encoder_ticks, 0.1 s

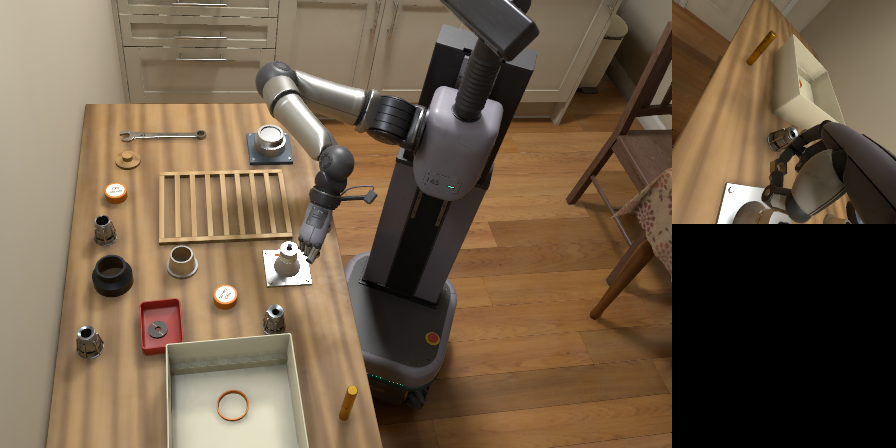R joints 142 74 52 128 77 71 -122, 450 -210 110, 0 0 -100, 100 -6 0, 6, tips 14 25 90, 15 51 92, 6 37 54, -8 34 48. Torso joints 677. Base. Camera 1262 -54 1164, -65 -10 -75, -30 94 13
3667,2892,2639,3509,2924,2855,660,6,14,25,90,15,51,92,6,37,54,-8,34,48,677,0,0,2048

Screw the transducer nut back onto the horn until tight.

3706,3061,2635,3495,2976,2864,374,0,16,31,88,16,45,89,6,38,53,-8,35,48,677,0,0,2048
